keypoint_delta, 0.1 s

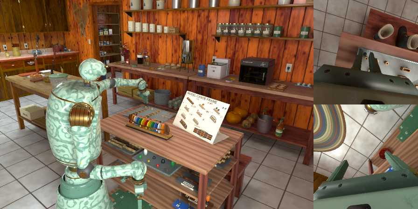R -97 951 1052, 0 100 0, -15 0 99, 110. L -98 707 2052, 20 94 27, 81 0 -59, 20. Base. Camera 1569, 0 34 94, 100 0 0

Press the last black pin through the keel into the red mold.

R500500500 L499513500
